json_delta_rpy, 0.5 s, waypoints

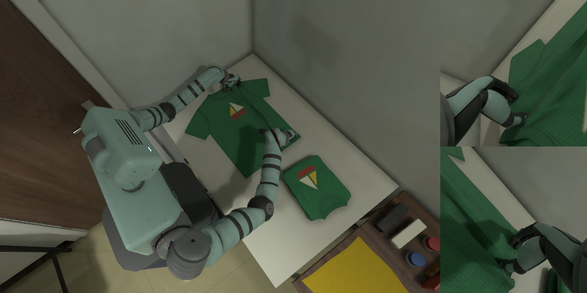R 622 -16 793, 1 0 -100, 100 5 1, 32, tips 13 16 104, 18 61 105, 4 61 105. L 603 389 793, 0 1 -100, -100 -5 0, 30, tips 13 -18 104, 18 -61 105, 3 -61 105. Base. Camera 207 -332 1859, 12 40 -91, 84 -53 -12

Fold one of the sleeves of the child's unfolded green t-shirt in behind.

{"right": {"position": {"x": 0.3, "y": 0.0, "z": -3.5}, "rotation": {"roll": -0.1, "pitch": 0.1, "yaw": 0.0}, "grip": 0.00, "thumb": {"thumb_x": 4.4, "thumb_y": 43.5, "thumb_z": -17.2}, "index": {"index_x": -1.2, "index_y": -28.6, "index_z": -9.8}, "middle": {"middle_x": 0.6, "middle_y": -18.5, "middle_z": -4.6}}, "left": {"position": {"x": 0.1, "y": 0.4, "z": -3.9}, "rotation": {"roll": 0.0, "pitch": 0.3, "yaw": 0.0}, "grip": 0.00, "thumb": {"thumb_x": 4.7, "thumb_y": -40.9, "thumb_z": -16.4}, "index": {"index_x": -0.8, "index_y": 28.3, "index_z": -9.5}, "middle": {"middle_x": 0.5, "middle_y": 17.7, "middle_z": -4.6}}, "base": {"forward": 0.1, "left": 0.1, "turn_left": 0.0}}
